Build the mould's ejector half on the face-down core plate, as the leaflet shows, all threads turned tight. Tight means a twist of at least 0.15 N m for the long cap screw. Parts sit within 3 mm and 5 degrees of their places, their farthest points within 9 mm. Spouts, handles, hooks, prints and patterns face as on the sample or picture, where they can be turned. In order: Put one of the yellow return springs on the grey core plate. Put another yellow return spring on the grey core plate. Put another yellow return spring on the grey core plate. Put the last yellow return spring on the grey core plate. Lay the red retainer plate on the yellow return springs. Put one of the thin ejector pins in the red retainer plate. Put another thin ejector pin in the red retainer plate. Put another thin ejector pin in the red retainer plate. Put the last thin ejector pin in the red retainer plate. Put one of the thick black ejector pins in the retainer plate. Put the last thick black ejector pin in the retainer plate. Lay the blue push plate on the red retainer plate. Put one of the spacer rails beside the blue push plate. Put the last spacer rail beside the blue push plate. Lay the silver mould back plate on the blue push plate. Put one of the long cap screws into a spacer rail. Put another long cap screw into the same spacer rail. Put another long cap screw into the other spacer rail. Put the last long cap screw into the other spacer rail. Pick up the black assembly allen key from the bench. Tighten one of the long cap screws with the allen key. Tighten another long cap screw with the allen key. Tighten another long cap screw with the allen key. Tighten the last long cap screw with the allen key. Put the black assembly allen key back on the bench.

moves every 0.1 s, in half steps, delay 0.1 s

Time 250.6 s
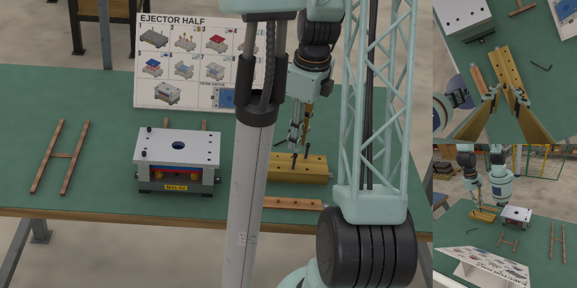C539 R569730545500600500553500585022e571540491

hold
R506500499500498500500
R511500499500496500500
R513500499500494500500
R512500500
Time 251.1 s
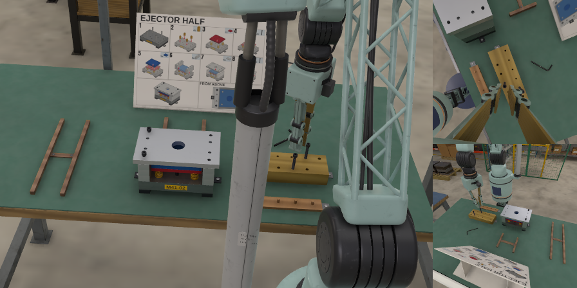C539 R570730545500600500552500586022e572540491

R507500501500498500500
hold
R500500500
hold
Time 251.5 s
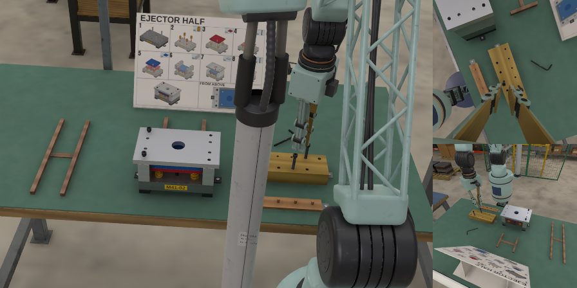C539 R572730545500600500550500586022e573540491

hold
B499507495
B498518488
B498524484
B499518488
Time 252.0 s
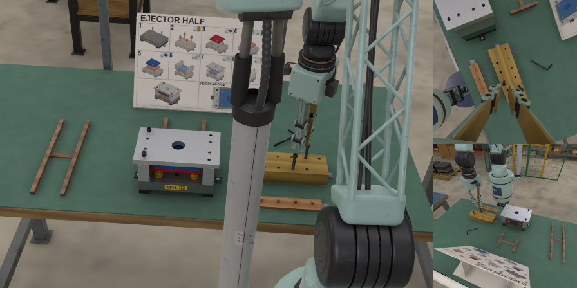C539 R570730545500600500552500585022e570540491

R502500499
hold
hold
hold
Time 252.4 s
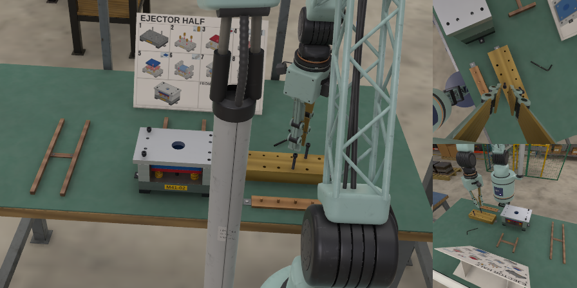C539 R569730545500600500553500584022e568540491

hold
R498500501
R492500507500504500500
R483500514500512500500
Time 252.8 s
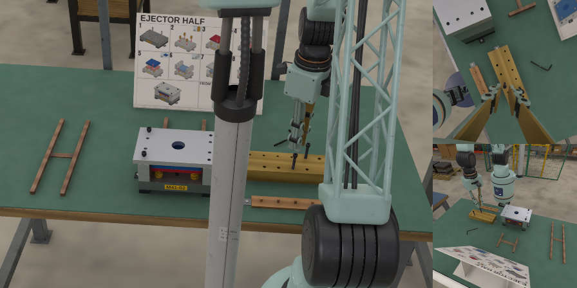C539 R569730545500600500554500584022e568540491

R467500528500522500500
R457500538500528500500
R454500540500528500500
R460500534500524500500
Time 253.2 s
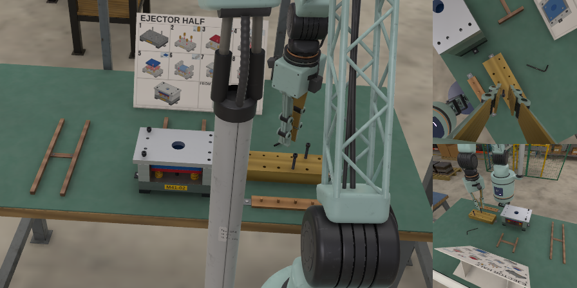C539 R561730552501600500568500573022e563542494

R472500523501516502500
R483500514501510502500
R492500507501506502500
R497500502501502502500
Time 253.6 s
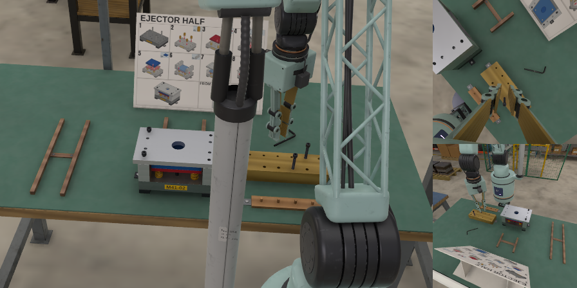C539 R557730555501600500575500567022e561543496

hold
hold
B500499501
B501493505
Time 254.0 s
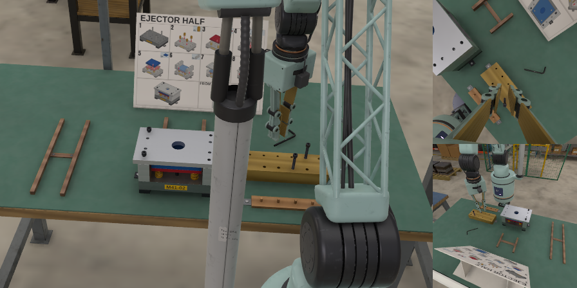C539 R557730555500600500574500567022e561543496

R500500500 B502482513
B503468523
B504456532
B504447539
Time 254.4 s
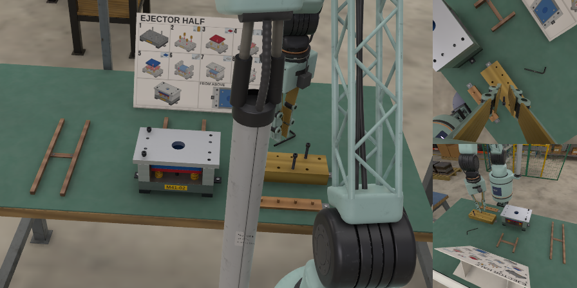C539 R559730554501600500570500571022e566543495

B503441543
B501438545
B499439545
B497443542
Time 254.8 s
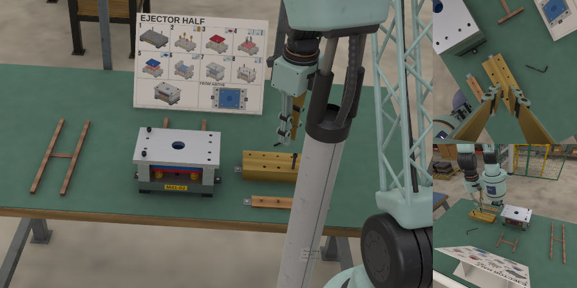C539 R565730550501600500561500579022e579543492

B496451537
B496460530
B497473521
B498487510
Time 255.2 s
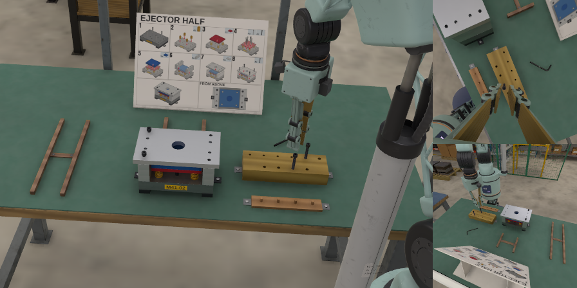C539 R569730545500600500554500584022e589543489

hold
hold
hold
hold
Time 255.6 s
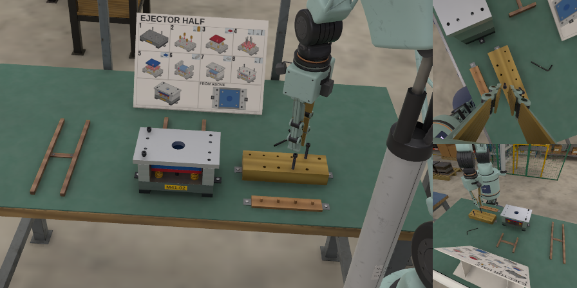C539 R569730545500600500553500585022e589543489

hold
R500510500
R502520499
R502534499
R500538500
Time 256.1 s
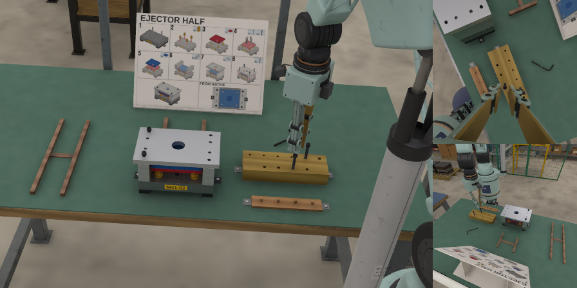C539 R569733545500600500553500585022e588545492

R500532500
R501520502
R502508499
hold
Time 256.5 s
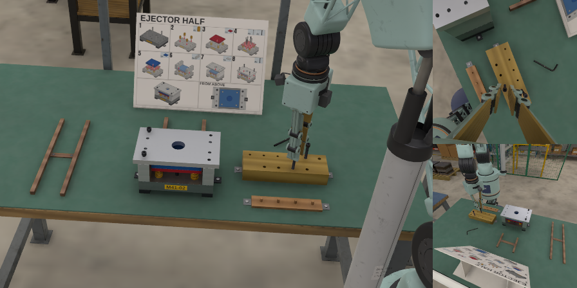C539 R569738545500600500553500585022e587548496

hold
hold
R498500501500500500478
hold
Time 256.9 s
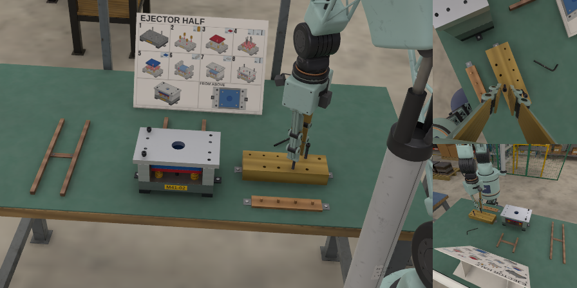C539 R569738545500600500553500585022e587548496

R500500500
hold
hold
hold
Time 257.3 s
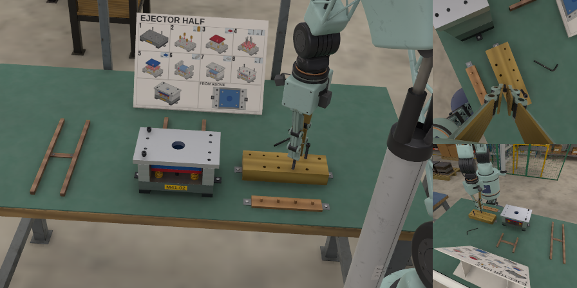C539 R569738545500600500553500585010e587548496

R500500500
R500488500
R500474500
R500454500
R500442500500498500500
R497430499500488500500
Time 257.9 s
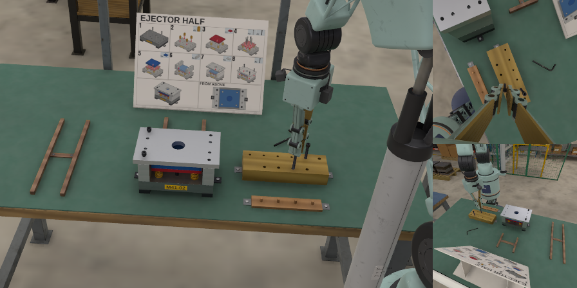C539 R569732545500600500553500585010e589543489

R493428499500478500500
R480420493499468498500
R464414488497464499500
R442422482498460501500
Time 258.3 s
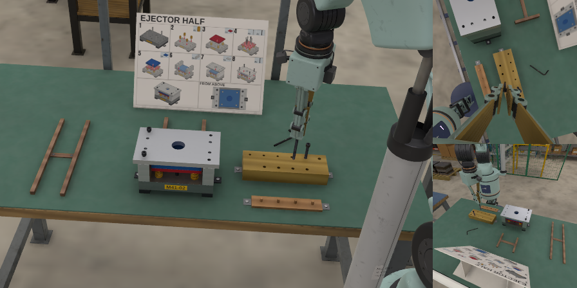C539 R567716544500600501538499592010e592535476

R424440479498460501500
R410462475498460501500
R402476473498460501500
R399488472499460503500
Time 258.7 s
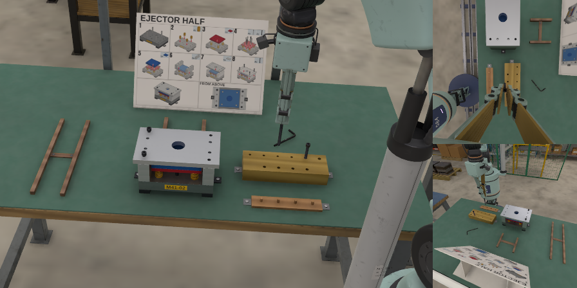C539 R551704539501600501511499599010e586533467

R398494470498460504500
R398494470498460504500
R396494471498460504500
R401494471498462504500
